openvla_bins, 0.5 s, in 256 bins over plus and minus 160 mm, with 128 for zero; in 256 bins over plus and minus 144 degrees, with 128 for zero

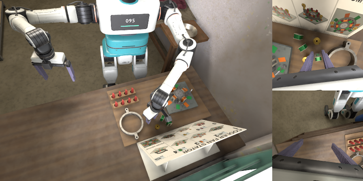R -392 -66 833, -7 52 85, 100 4 6, 128. L 84 163 921, -8 51 86, -75 53 -38, 36. Base. Camera 900, 8 -52 -85

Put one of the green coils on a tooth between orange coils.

128 128 128 128 128 128 255 128 128 129 128 128 128 0 128 128 128
